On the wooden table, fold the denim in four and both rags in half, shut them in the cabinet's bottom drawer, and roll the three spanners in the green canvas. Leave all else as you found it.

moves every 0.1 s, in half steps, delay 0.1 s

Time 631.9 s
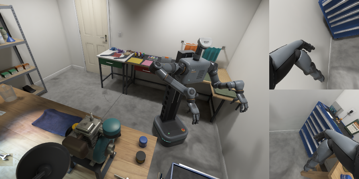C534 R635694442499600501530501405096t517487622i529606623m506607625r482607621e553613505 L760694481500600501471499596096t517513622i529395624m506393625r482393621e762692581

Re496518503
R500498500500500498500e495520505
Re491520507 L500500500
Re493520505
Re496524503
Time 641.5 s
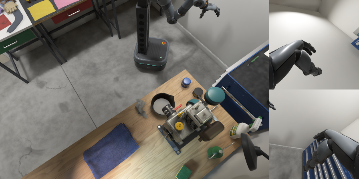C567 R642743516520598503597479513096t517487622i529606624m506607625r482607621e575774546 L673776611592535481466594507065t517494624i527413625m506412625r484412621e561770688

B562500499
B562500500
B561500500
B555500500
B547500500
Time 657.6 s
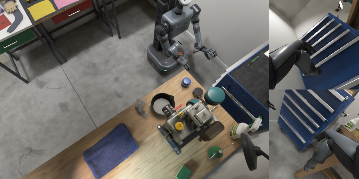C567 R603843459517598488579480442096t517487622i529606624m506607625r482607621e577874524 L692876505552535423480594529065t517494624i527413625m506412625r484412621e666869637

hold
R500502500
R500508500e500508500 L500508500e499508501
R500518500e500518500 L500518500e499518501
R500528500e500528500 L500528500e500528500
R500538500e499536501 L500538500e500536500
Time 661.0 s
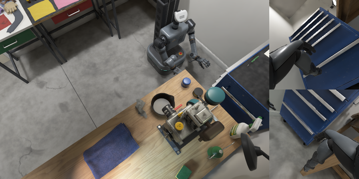C567 R603891458517598488579480442096t517487622i529606624m506607625r482607621e577921524 L692923505552535423480594529065t517494624i527413625m506412625r484412621e666917637

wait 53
L516504473494500497500
L533506445492500494500
L538508433490500493500
L536508434489500491500
L538508436489500494500
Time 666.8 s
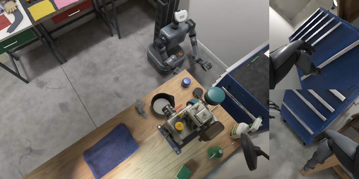C567 R603891458517598488579480442096t517487622i529606624m506607625r482607621e577921524 L698925493554528421485596523065t517494624i527413625m506412625r484412621e673920622

L538508436489500494500e522506425
L536508440490500493500e518502427
L538508444492500494500
L539508443492500494500
L541508444492500494500
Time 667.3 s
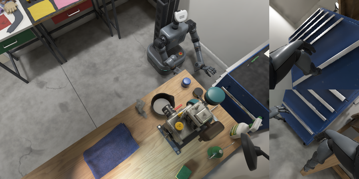C567 R603891458517598488579480442096t517487622i529606624m506607625r482607621e577921524 L707926478555517418490599514065t517494624i527413625m506412625r484412621e678920606

L539506445493500496500
L535506450493500496500
L519504468
L507502490
hold
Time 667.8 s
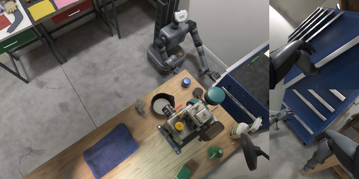C567 R603891458517598488579480442096t517487622i529606624m506607625r482607621e577921524 L716928465556508417495600507065t517494624i527413625m506412625r484412621e682916587

hold
hold
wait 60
L512498483
L523498466
L526498461
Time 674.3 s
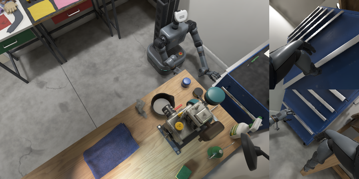C567 R603891458517598488579480442096t517487622i529606624m506607625r482607621e577921524 L718928462556509417495600507065t517494624i527413625m506412625r484412621e682914583

L523498466
L513498479500498500500
hold
hold
L500500500
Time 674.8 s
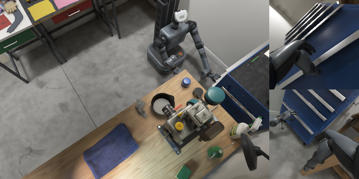C567 R603891458517598488579480442096t517487622i529606624m506607625r482607621e577921524 L722928456556508418495600507065t517494624i527413625m506412625r484412621e683911576

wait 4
L501500499
L506500494
L506500492
L506500492
L506498492
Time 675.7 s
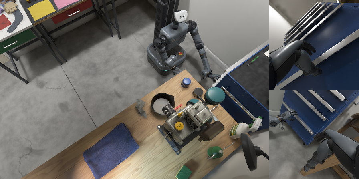C567 R603891458517598488579480442096t517487622i529606623m506607625r482607621e577921524 L723928455556509418495600507065t517494624i527413625m506412625r484412621e683911574

L507500490
L506500489
L506500492
L504500493
L504498490
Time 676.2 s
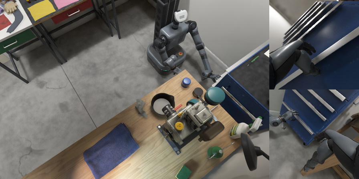C567 R603891458517598488579480442096t517487622i529606624m506607625r482607621e577921524 L725928453556509418495600507065t517494624i527413625m506412625r484412621e682909570

L507498490
L506500492
L506500492
L506500492
L504500493
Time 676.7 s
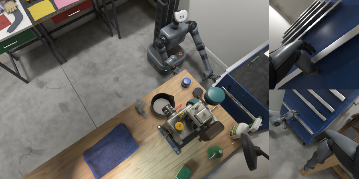C567 R603891458517598488579480442096t517487622i529606624m506607625r482607621e577921524 L727928450556509418495600507065t517494624i527413625m506412625r484412621e682906565

hold
hold
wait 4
Lt500497500i500503500m500503500r500503500
Lt500496500i500502500m500501500r500504500
Lt500487500i500506500m500504500
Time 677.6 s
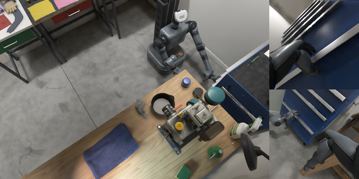C567 R603891458517598488579480442096t517487622i529606624m506607625r482607621e577921524 L727928449556509418495600507062t517493624i527414625m506414625r484413621e682905564

Lt500497500i500501500m500501500
Lt500491500i500506500m500504500r500504500
Lt500502500i500502500r500503500
Lt500496500i500503500m500502500r501506500
Lt501485497i499509499m500505499
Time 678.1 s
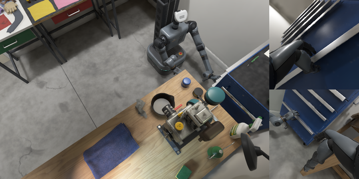C567 R603891458517598488579480442096t517487622i529606624m506607625r482607621e577921524 L727928449556509418495600507050t517485624i527419625m506418625r484419621e682905564

Lt500499500i500503500m500504500
Lt500493499i500506499m500504499
Lt499505501i500501500m500502500r500503500
Lt500502500i500501500m500500501
Lt500496500i500503500m500501500r501506500
Lt500499500i500502500m500502500r500503500
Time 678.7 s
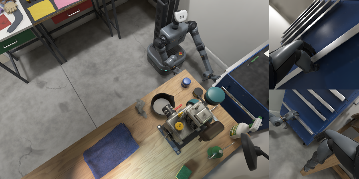C567 R603891458517598488579480442096t517487622i529606624m506607625r482607621e577921524 L727928449556509418495600507039t517479623i526426624m506422624r485424621e682905564

Li500503500m500505500r500503500
hold
Lm500505500
Lt501490498i500505499m500502499
Lt501481496i499510498m500504499r500504500
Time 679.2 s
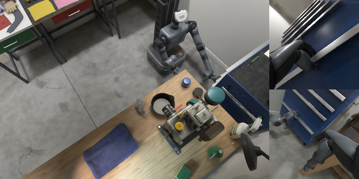C567 R603891458517598488579480442096t517487622i529606624m506607625r482607621e577921524 L727928449556509418495600507033t517478623i526429624m506427625r485428621e682905564

Lt500498500i500502500m500504500
Lt500496500i500503500m500503500r501506500
Lt501493498i500503499m500503499
Lt501487496i499507498m500503499
Lt502477491i499512496m500506498
